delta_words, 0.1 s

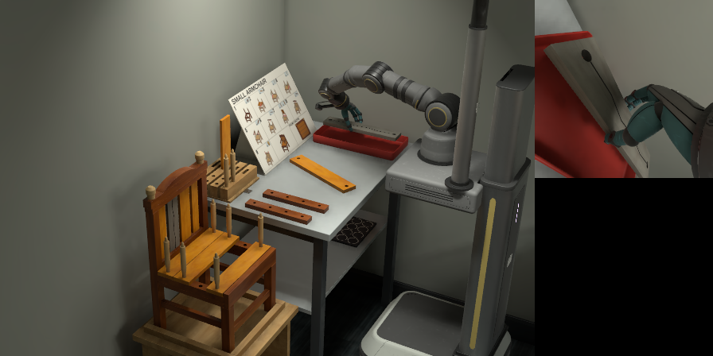R 336 1404 3033, 34 92 -21, 52 0 85, 52, tips 13 7 105, 18 71 105, 4 72 105. Base. Camera 1782, 0 47 88, 100 0 0

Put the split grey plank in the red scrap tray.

R down 23 tipaway 0 close 15t503539490i499474495m500485497 B500500500
